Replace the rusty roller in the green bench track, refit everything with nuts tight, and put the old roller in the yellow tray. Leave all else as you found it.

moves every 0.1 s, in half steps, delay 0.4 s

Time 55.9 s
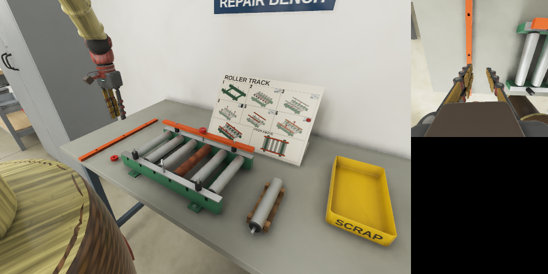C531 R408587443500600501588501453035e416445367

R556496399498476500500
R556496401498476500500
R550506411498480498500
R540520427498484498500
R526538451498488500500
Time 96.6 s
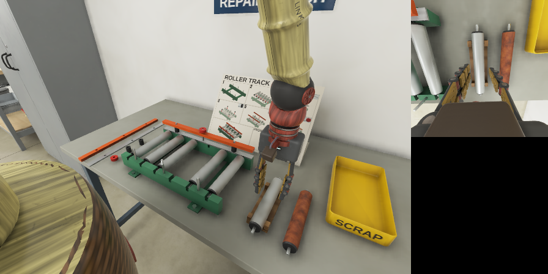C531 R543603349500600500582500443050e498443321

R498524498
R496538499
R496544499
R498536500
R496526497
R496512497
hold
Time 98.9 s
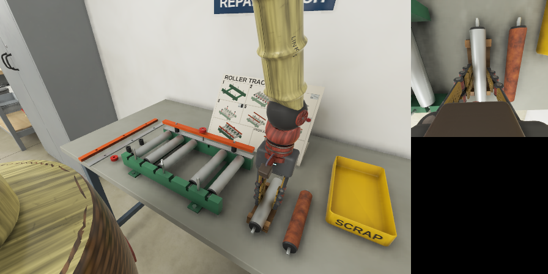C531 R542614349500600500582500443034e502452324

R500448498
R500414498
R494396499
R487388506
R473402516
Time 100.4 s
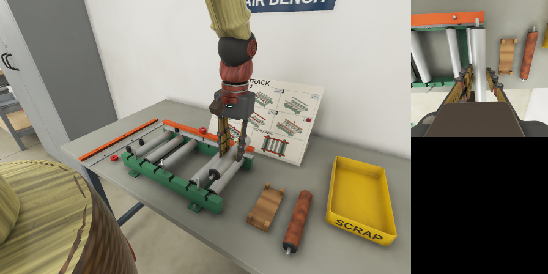C531 R515584368501600499582499443033e476427326

R419512550499500504500
R435532539495500505500
R464558521491500509500
R487574508488500510500
R500568500491500509500
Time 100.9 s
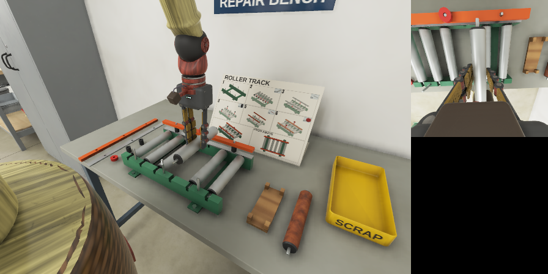C531 R490584384500600499582499443033e462426336

R502550498493500505500
R502528500
R501514504500500500500
R503502505
R502500500
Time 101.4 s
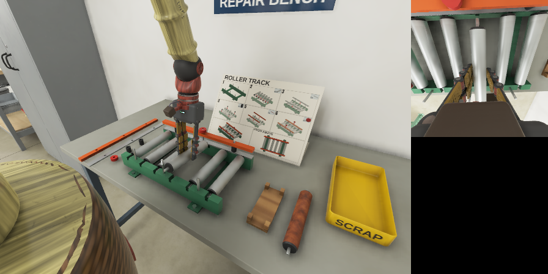C531 R484601389493599490582500443033e464439349

hold
hold
hold
hold
hold
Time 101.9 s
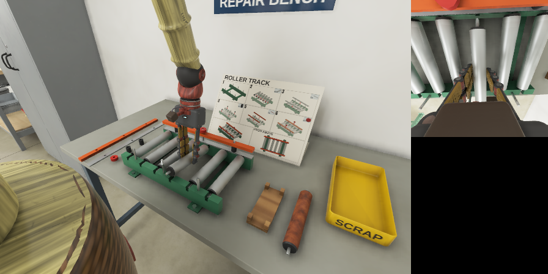C531 R484604390493599489582500443033e465444352

R502496498
R504496503
R505496507
R507498507
R507498507
R505498505
R505496505
R505498505502500500500
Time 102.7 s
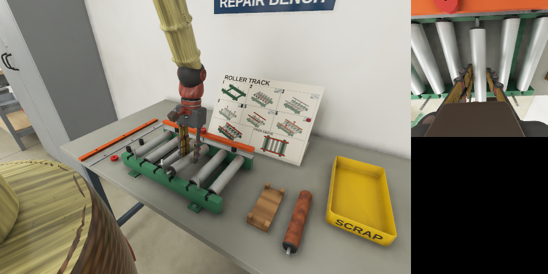C531 R485604391493599489582500443033e466445353

R505502505504500499500
R504506503507500495500
R500508498509500493500
R499506496509500493500
R499506496509500495500
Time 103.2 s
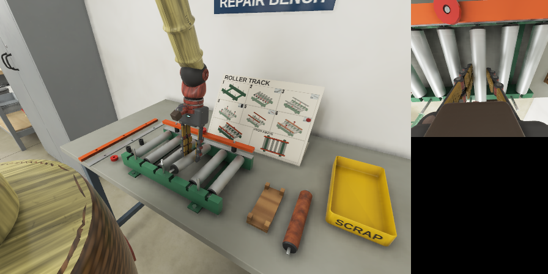C531 R487605394493599489582500443033e467446354

R499506496509500495500
R499508496507500495500
R499504496505500497500
R499500496502500498500
hold
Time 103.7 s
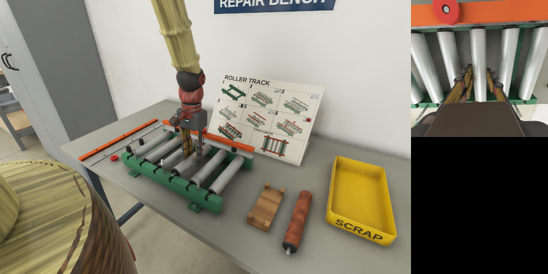C531 R487608394497600496582500443033e466446353

hold
R498498498500500500516
hold
hold
hold
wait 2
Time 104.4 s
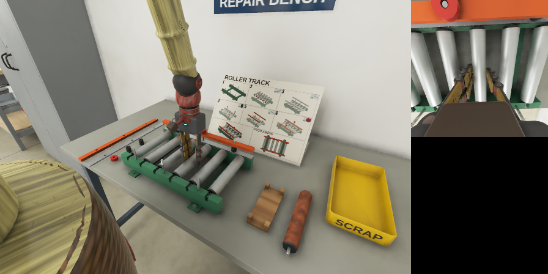C531 R487609394500600500582500443033e465446353

hold
hold
R501494496
R500476498
R500450498
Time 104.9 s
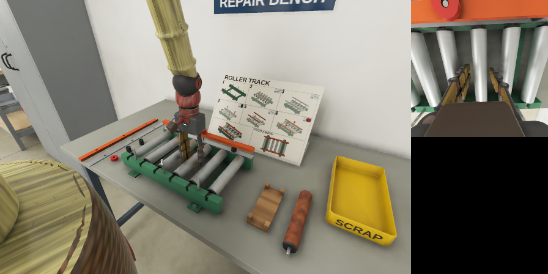C531 R487610394500600500582500443050e465446353

R500420498
R496402499500500500486
R480412513
R460436526
R436466545
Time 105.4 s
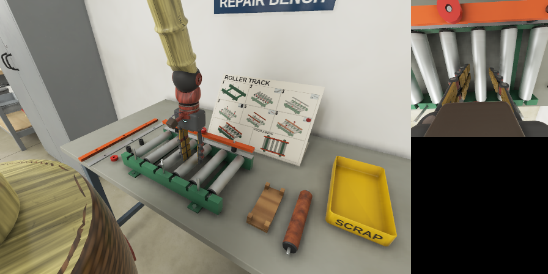C531 R487603394500600500582500443050e463439349

R418486560
R409498563
R410496561
R412496559
R410496559
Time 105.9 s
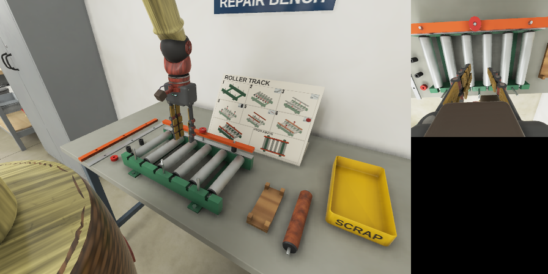C531 R479586400501600500582499443039e455431346

R410496561
R409496563
R410496561
R410496561
R411496563
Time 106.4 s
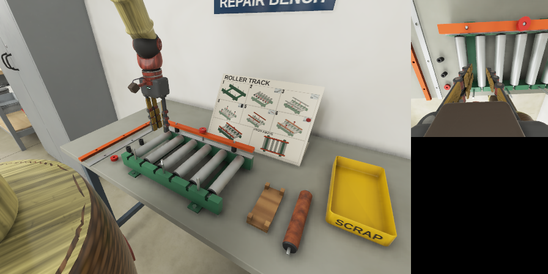C531 R455587417501600499582499443036e442434355

R412498561
R414506560
R419520552
R439552539
R464580523
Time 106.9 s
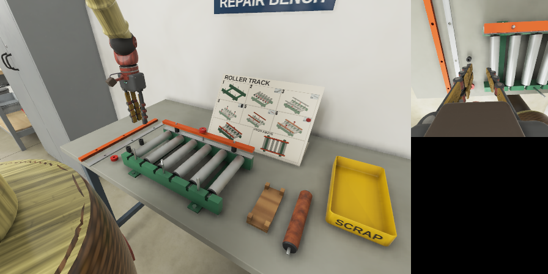C531 R431587435501600499582499443036e428441363

R487592508
R498584500
R503562494
R503538494504500501500
R500514498
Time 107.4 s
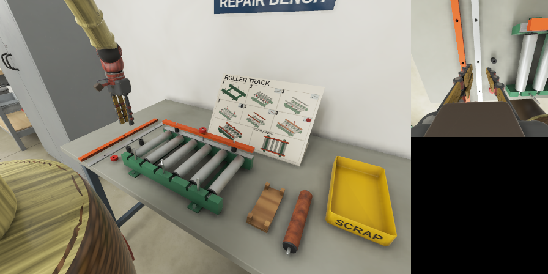C531 R413598448501600499582499443036e418456373

R501504496
hold
hold
hold
hold
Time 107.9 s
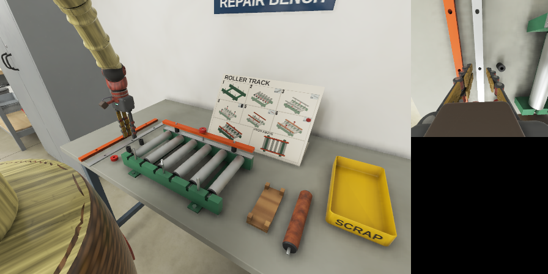C531 R412613449500600500582500443036e418467377

hold
hold
hold
R501494496
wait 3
R501510496
R501522496
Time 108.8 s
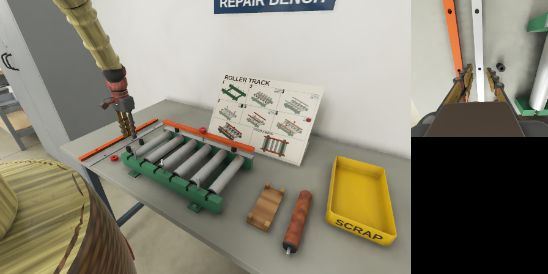C531 R412613449500600500582500443036e418467377

R501526494
R501518496
R501508496
hold
hold
R501498496500500500480
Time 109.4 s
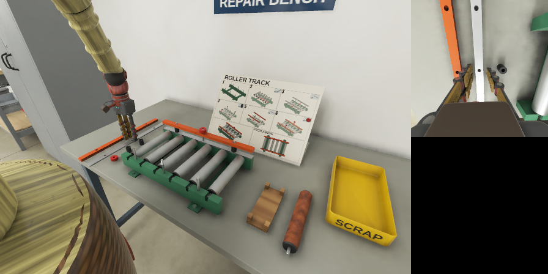C531 R413617449500600500582500443036e418470378

hold
hold
hold
hold
hold
hold
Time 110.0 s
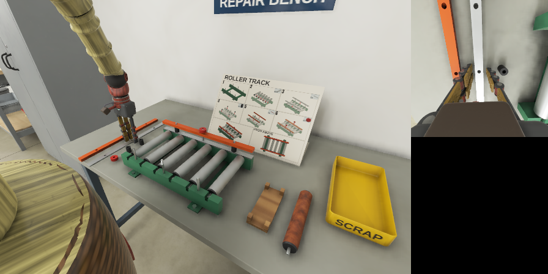C531 R413619449500600500582500443036e418471378

hold
hold
R498496498500500500492
hold
hold
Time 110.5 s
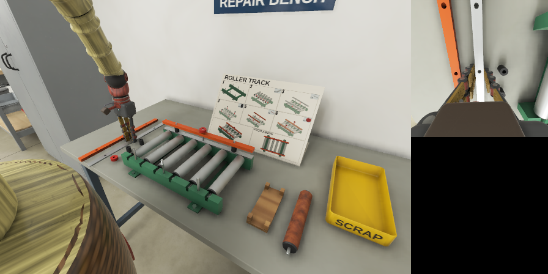C531 R413619448500600500582500443021e418471378

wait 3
R500474498
R500448498
R500416498
R501398494
R500388498
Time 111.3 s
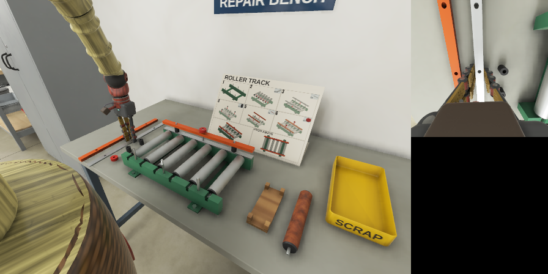C531 R413619448500600500582500443021e418471378

R503396494498498500500
R511422483498490500500
R521450471500482500500
R534474453500474500500
R541488442500466500500
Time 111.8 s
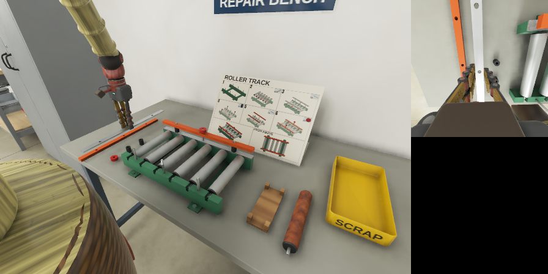C531 R413595448500600501582501443021e419452370

R542496436498462500500
R542496438498462500500
R542496438498464498500
R542494438500464498500
R542496436500464500500
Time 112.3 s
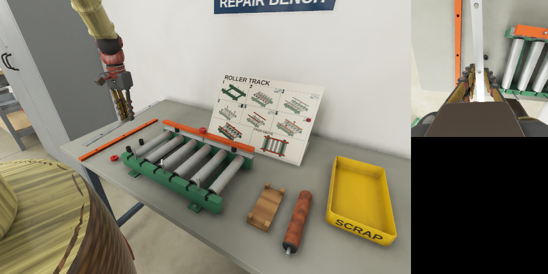C531 R419587439500600501592501460021e423442364

R544496436498462500500
R544496436498462500500
R542494438500462500500
R542496436500464498500
R544496436498464498500
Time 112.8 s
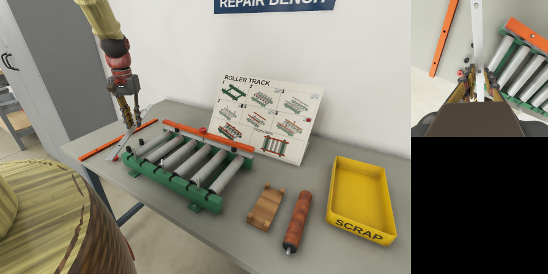C531 R430587423500600501600500495021e429435356

R542496436498462500500
R544496438498462500500
R544496438500464498500
R542496436500464498500
R542496436500462498500
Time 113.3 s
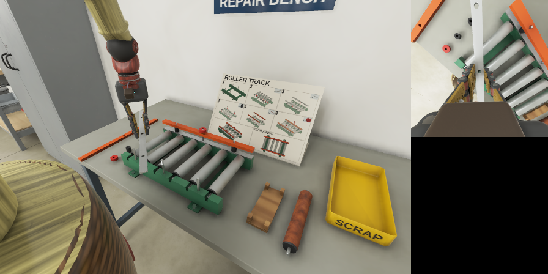C531 R442587406500600501595500530021e435429349

R542496436498462500500
R542496440498464500500
R541496446498466498500
R532500452498472498500
R522502463500480500500
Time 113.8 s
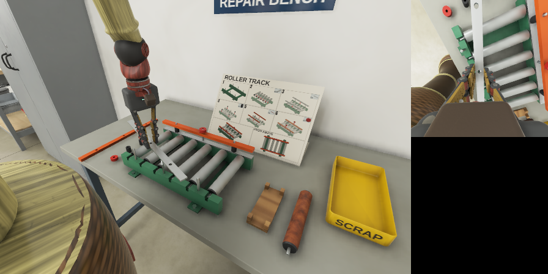C531 R453587389500600501579499561021e442425341

R512510478500490500500
R505514491500496498500
R503508496
R500500498
hold
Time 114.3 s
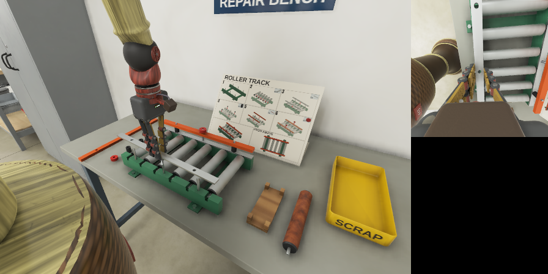C531 R463587376499600500559500581021e448423335

hold
hold
hold
hold
hold
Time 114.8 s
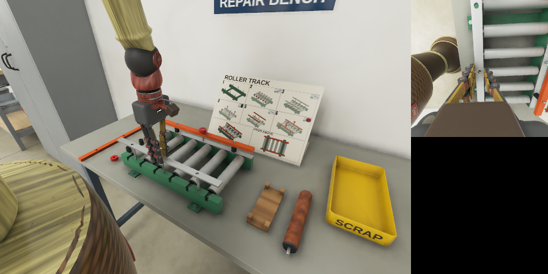C531 R463590375500600500557500582021e449425336

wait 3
R500500498
R500506498
R500508498
R501508496
R501508496
R499508496
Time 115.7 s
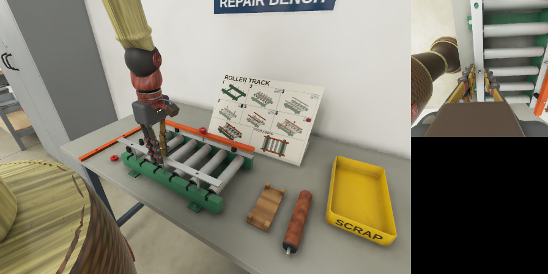C531 R463590375500600500557499582021e449425336

R499508496
R499508496
R500508498
R500506498
R500506498
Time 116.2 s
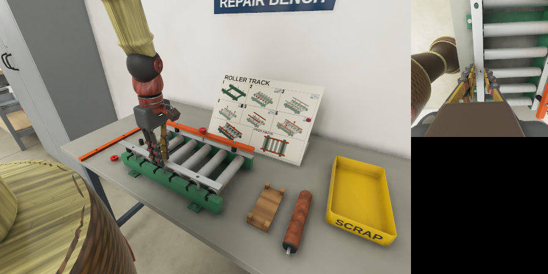C531 R464593375500600500557500582021e449427339

R500508498
R501508496
R501508496
R499506496
R498508498
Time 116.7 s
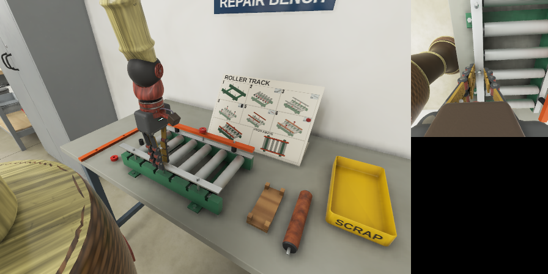C531 R463596375500600500557499582021e450429340

R500508498
R501508496
R501508496
R498508498
R498506498
